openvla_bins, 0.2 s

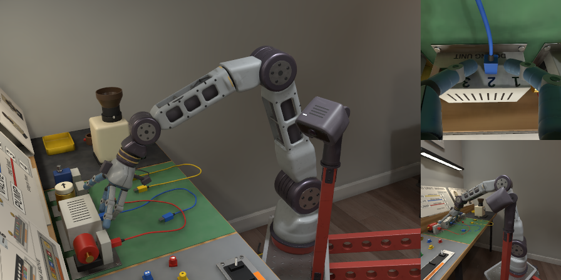R -292 187 1130, -49 87 11, 46 36 -81, 32, tips 19 -24 146, 18 24 145, -18 103 128, -18 -103 128. Base. Camera 698, -1 -91 -42

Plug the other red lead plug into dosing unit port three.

128 128 128 128 128 128 56 128 129 127 128 127 129 128 128 128 128 128 128 128 128 128
